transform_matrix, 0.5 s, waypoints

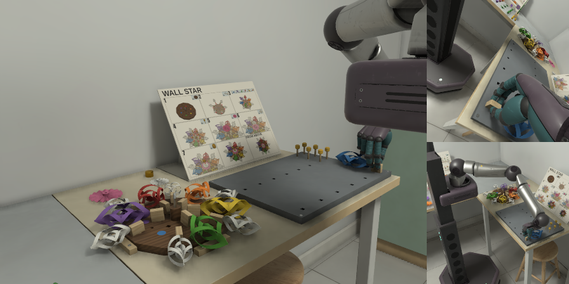R 332 -396 27, 0 0 -100, 0 100 0, 8, tips 15 35 124, 24 58 125, 6 59 125, -10 40 65, -21 39 59. Base. Camera -92 581 339, 74 -62 -24, -65 -76 -3
matrix: -1.000 0.002 0.002 0.332 0.002 1.000 0.002 -0.396 -0.002 0.002 -1.000 0.027; gripper: 0.008; thumb: 0.015 0.035 0.124; index: 0.024 0.058 0.125; middle: 0.006 0.059 0.125; ring: -0.010 0.040 0.065; little: -0.021 0.039 0.059
base: 0.000 0.000 0.000

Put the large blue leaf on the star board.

matrix: -1.000 -0.006 0.001 0.331 -0.006 1.000 0.004 -0.393 -0.001 0.004 -1.000 0.075; gripper: 0.000; thumb: 0.016 0.049 0.120; index: 0.023 0.051 0.123; middle: 0.005 0.052 0.122; ring: -0.009 0.040 0.059; little: -0.020 0.040 0.054
